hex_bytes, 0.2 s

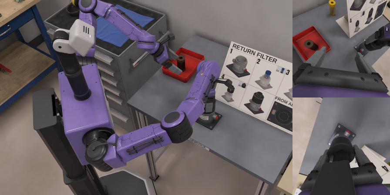R 149 1151 934, 0 100 0, -6 0 100, 77. L 24 1060 1108, 61 79 6, 10 0 -99, 94. Base. Camera 1269, -9 75 65, 99 11 0

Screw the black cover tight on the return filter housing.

7FA7FC80A801819804005800800800800800800000800800800
